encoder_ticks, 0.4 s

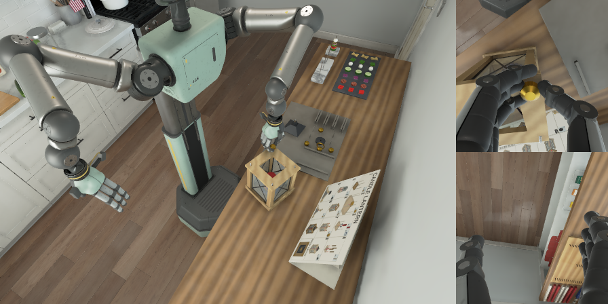R joints 40 138 -50 121 -71 30 67, 201 -593 423, 1 0 -100, 91 41 1, 126, tips 0 -75 145, 23 74 147, 0 74 147, -23 74 147. L joints 106 14 -120 111 -61 5 68, 444 49 221, 1 0 -100, 43 90 1, 16, tips 0 16 144, 23 -3 144, 0 -18 147, -23 -12 146. Torso joints 931. Base. Camera 810 -639 1188, -41 44 -80, 78 62 -6
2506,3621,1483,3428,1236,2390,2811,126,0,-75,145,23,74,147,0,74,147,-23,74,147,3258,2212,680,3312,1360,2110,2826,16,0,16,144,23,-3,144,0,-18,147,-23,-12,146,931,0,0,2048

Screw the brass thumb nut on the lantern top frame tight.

2505,3621,1483,3426,1236,2391,2810,126,0,-75,145,23,74,147,0,74,147,-23,74,147,3314,2180,608,3307,1438,2143,2222,1,0,7,141,23,-3,145,0,-11,145,-23,-8,144,930,0,0,2048
